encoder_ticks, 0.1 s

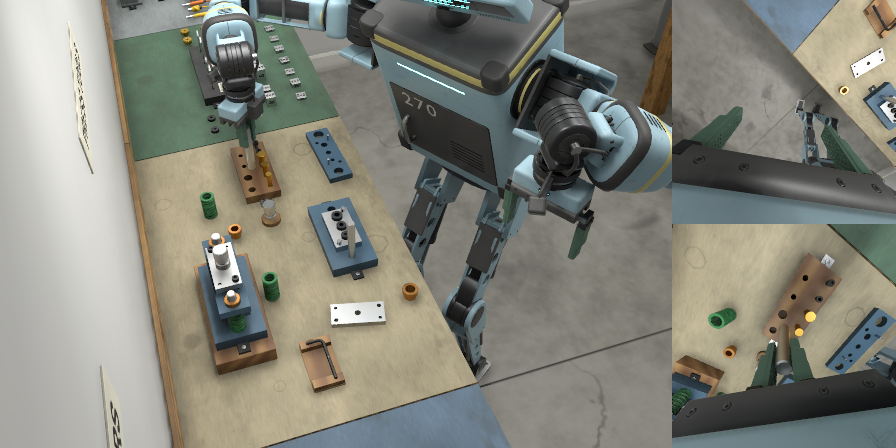R joints 116 70 -89 125 -85 94 -50, 387 -321 1030, 0 -1 -100, -97 -26 0, 18. L joints 145 72 -93 109 112 -115 42, 376 397 1206, 0 0 -100, 0 -100 0, 110. Torso joints 459. Base. Camera 1163 718 2060, -49 -49 -72, -68 74 -4
3370,2841,1032,3467,1085,3122,1484,18,3702,2866,994,3287,3322,737,2523,110,459,0,0,2048

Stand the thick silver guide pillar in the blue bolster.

3389,2763,1063,3495,1129,3146,1593,0,3702,2867,994,3287,3321,737,2522,110,459,0,0,2048
